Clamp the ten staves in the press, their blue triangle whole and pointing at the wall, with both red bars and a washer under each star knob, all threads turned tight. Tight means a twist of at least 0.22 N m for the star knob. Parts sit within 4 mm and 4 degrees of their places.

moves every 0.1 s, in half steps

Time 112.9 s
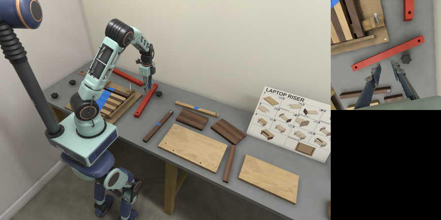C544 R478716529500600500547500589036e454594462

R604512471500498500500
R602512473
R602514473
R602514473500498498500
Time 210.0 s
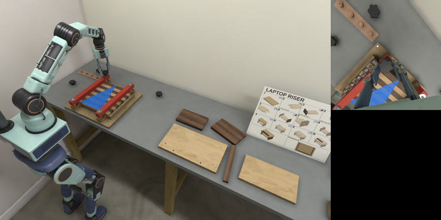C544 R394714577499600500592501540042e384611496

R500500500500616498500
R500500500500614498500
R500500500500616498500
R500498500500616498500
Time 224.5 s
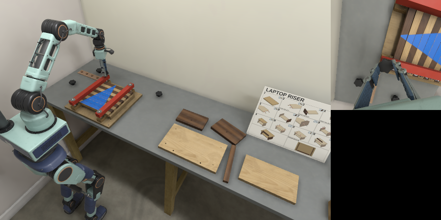C544 R394715577499600501491501400042e369608501

R500500500498614498500
R500500500498616498500
R500500500498616498500
R500500500498616500500
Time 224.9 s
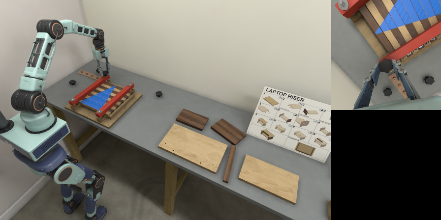C544 R394715577500600501418500443042e362608504

R500500500498604500500e479506511
R500500500498562500500
hold
hold
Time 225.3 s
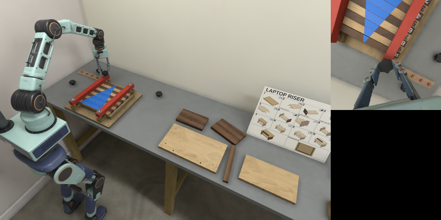C544 R394715577500600501402500478042e359609505

R500500500498500500515
hold
hold
hold
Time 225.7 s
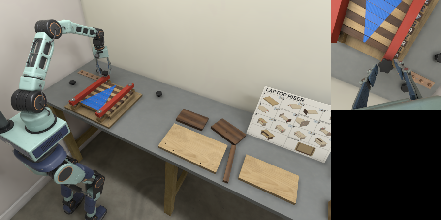C544 R394715577500600500402500478057e359609505

hold
R500500498500470500500
R498500498500426500500
R500500500500398500500
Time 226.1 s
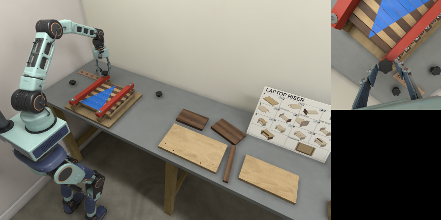C544 R394715577500600500411500454057e361608504

R500500500500390500500
R502500500498390500500
R500500500498390500500
R500500500500392502500
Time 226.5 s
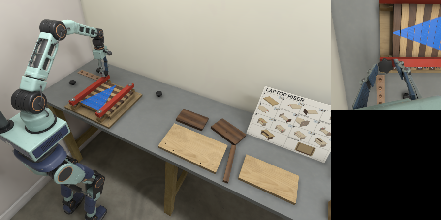C544 R394715577501600500486500401057e366608502

R500500498500390502500
R500500498500390500500
R500500500500390500500e533504488
R500500500498390502500
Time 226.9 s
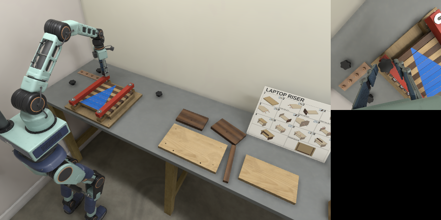C544 R394715577500600500564500423057e373608500

R502500500498392502500
R500500502500390500500
R500500500500388500500
R500500498500390500500
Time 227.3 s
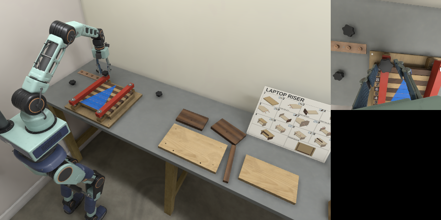C544 R394715577500600500600500495057e379610498

R502500500500388500500
R500502500498388502500
R500502502498390502500
R500500502500390500500
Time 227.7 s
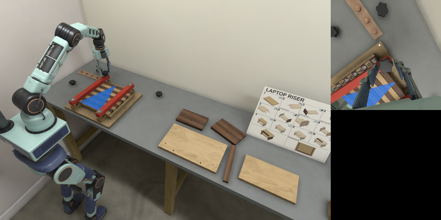C544 R394715577500600500570500571057e385612497

R500500500500392500500e531512490
R500500500500418500500
R502500500500464500500
hold
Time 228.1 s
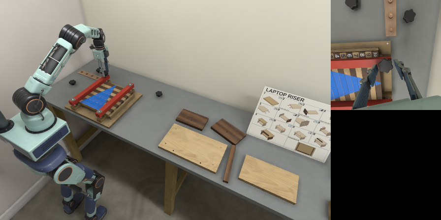C544 R394715577500600500529500596057e389614495

hold
R500500500500502500478
hold
hold
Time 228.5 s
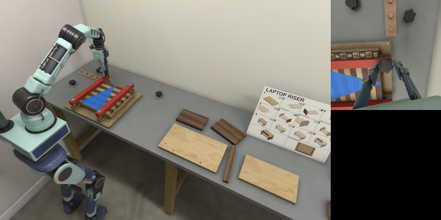C544 R394715577500600500530500595045e389614495

hold
hold
hold
hold
R500500500500528500490
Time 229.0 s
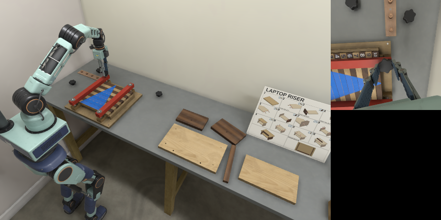C544 R394715577500600500532500595042e389614495

R500500500500572500500
R500502500500600500500
R500500500500606500500
R500500500500608500500
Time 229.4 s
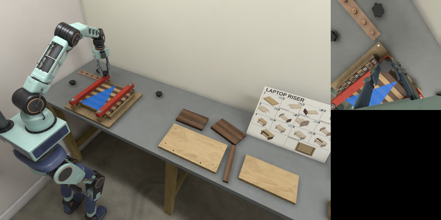C544 R394715577500600500587500549042e384612497

R500500498502608498500
R500500500500608498500
R500500500500610498500
R500500500500606498500
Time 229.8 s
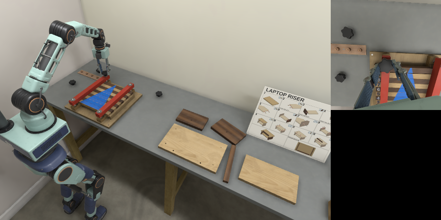C544 R394715577499600500595501470042e378610498

R500500500500608498500
R500500500500610498500e477496506
R500500500500608498500
R500500498500608498500
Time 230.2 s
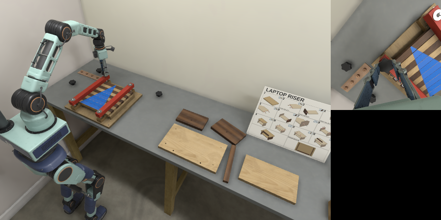C544 R394715577499600500552501414042e373609500

R500500498500606498500
R500500498500606498500
R500500500498608498500
R500500500498608498500
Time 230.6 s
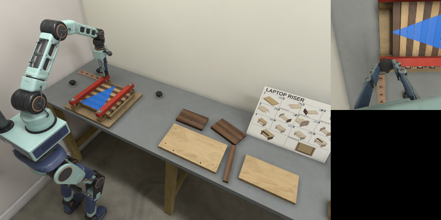C544 R394715577499600501464500407042e367608502

R500500498498608498500
R500500498498608498500
R500500498498608498500
R500500498498578498500
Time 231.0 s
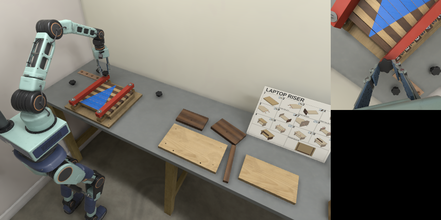C544 R394715577499600501408500460042e361608504

R500500498498536498500
hold
hold
R500500498498500500515
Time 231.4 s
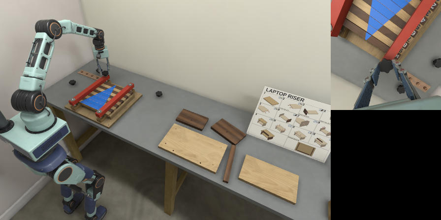C544 R394715577500600501405500468042e360609505

hold
hold
hold
hold
hold
